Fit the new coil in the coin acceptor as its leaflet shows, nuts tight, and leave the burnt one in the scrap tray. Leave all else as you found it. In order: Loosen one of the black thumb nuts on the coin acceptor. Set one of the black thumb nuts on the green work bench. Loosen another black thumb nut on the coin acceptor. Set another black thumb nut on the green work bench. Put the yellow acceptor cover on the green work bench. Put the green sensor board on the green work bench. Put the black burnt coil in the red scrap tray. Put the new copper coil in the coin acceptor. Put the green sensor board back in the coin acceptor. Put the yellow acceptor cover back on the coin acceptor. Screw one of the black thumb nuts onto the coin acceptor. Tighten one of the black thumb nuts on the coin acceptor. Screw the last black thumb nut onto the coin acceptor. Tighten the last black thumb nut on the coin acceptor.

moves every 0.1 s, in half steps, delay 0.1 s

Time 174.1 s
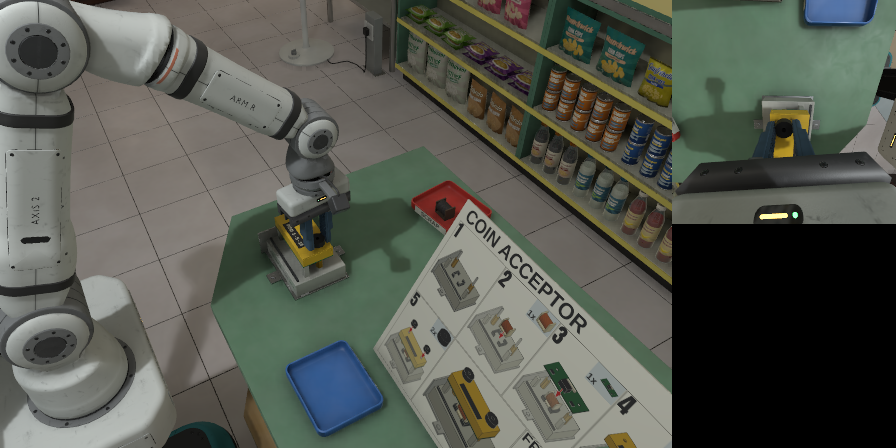C544 R488675428500600500412500452023e424561391

R502500499502610499500
R500500500500610497500
R500500500500610497500
R500500500502596499510
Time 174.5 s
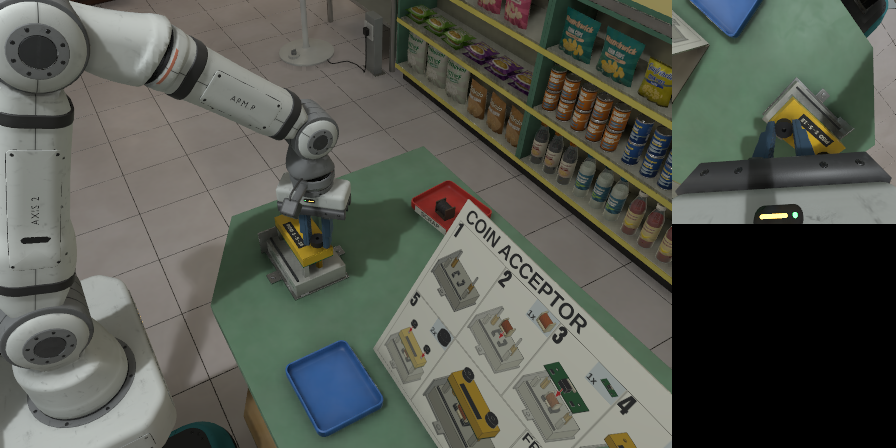C544 R488676428500600500406500533023e424561391

R500500500500518500508
R500500500499434498500
R500500500499396498500
R500500500500390500500
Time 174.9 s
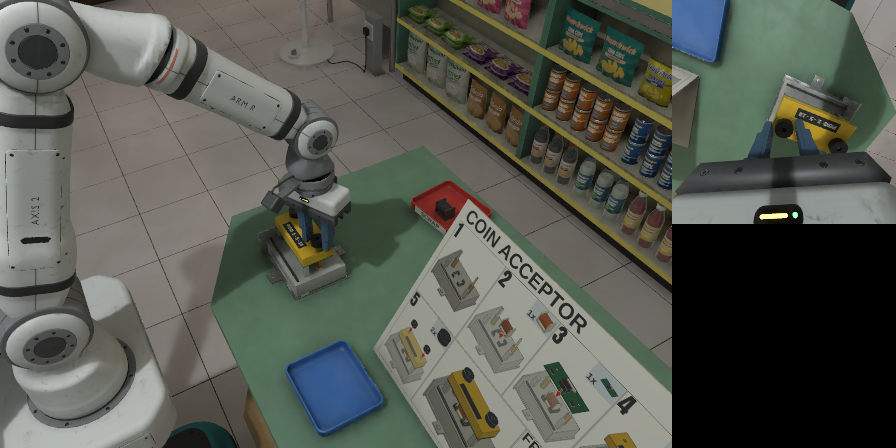C544 R489676428501600500407501538031e424561391

R500500500500390500500
R500500500500390500500
R499498498500390500500
R500498500500390500500
